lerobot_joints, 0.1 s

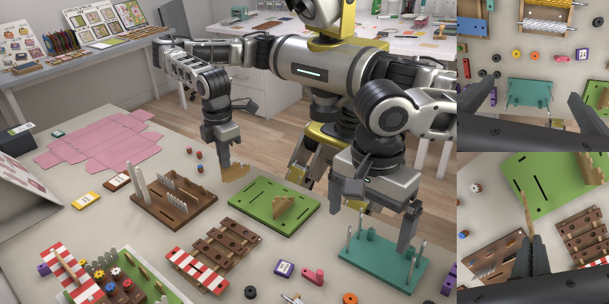R joints 102 24 -93 108 -80 88 -87, 377 -43 139, 1 0 -100, 16 99 0, 3. L joints 110 73 -92 110 -79 104 -142, 380 344 197, 0 0 -100, 0 -100 0, 110. Torso joints 296. Base. Camera 769 544 617, -48 -69 -54, -77 63 -12
{"right_j1.pos": 101.6, "right_j2.pos": 24.3, "right_j3.pos": -93.5, "right_j4.pos": 108.4, "right_j5.pos": -80.0, "right_j6.pos": 88.1, "right_j7.pos": -87.1, "right_grip.pos": 3, "left_j1.pos": 109.7, "left_j2.pos": 73.3, "left_j3.pos": -92.1, "left_j4.pos": 110.3, "left_j5.pos": -78.7, "left_j6.pos": 103.7, "left_j7.pos": -141.7, "left_grip.pos": 100, "t1.pos": 296.0, "forward.pos": 0.0, "left.pos": 0.0, "turn_left.pos": 0.0}

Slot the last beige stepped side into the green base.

{"right_j1.pos": 101.0, "right_j2.pos": 18.4, "right_j3.pos": -93.5, "right_j4.pos": 108.6, "right_j5.pos": -80.3, "right_j6.pos": 86.6, "right_j7.pos": -93.9, "right_grip.pos": 0, "left_j1.pos": 109.7, "left_j2.pos": 73.3, "left_j3.pos": -92.1, "left_j4.pos": 110.4, "left_j5.pos": -78.7, "left_j6.pos": 103.7, "left_j7.pos": -141.6, "left_grip.pos": 100, "t1.pos": 295.9, "forward.pos": -0.1, "left.pos": 0.0, "turn_left.pos": 0.0}
